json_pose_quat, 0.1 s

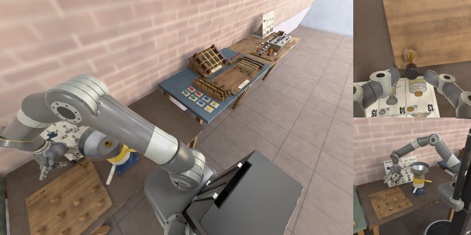R 530 425 126, 0 3 -100, 14 99 3, 35, tips 0 -30 175, 30 122 160, 0 28 178, -30 122 159. Base. Camera -4 109 793, 45 -39 -80, -65 -76 0
{"arm": {"position": [0.530, 0.425, 0.126], "rotation": [0.001, 0.068, 0.998, 0.016], "gripper": 0.035, "thumb": [0.000, -0.030, 0.175], "index": [0.030, 0.122, 0.160], "middle": [0.000, 0.028, 0.178], "ring": [-0.030, 0.122, 0.159]}, "base": [0.000, 0.000, 0.000]}

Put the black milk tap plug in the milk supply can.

{"arm": {"position": [0.530, 0.425, 0.115], "rotation": [0.002, 0.068, 0.998, 0.017], "index": [0.030, 0.126, 0.156], "ring": [-0.030, 0.125, 0.156]}}
